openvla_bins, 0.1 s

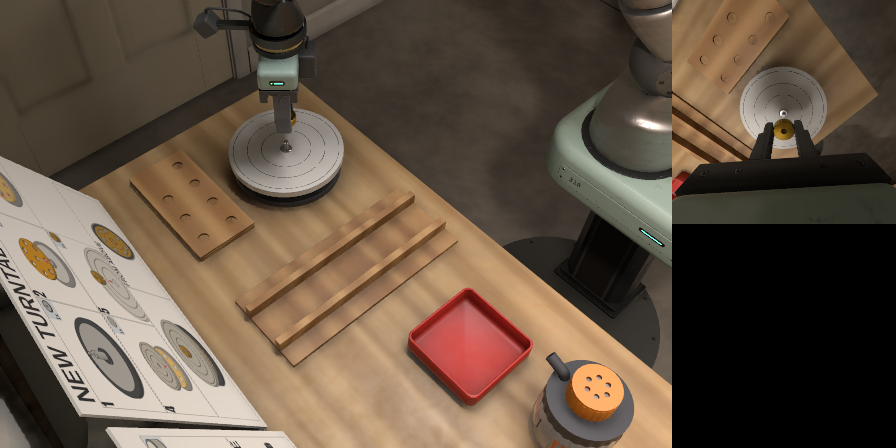R -70 -148 986, 0 60 80, 0 -80 60, 28. Base. Camera 1622, 0 -60 -80

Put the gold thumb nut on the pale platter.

128 130 131 128 128 128 0 128 128 128
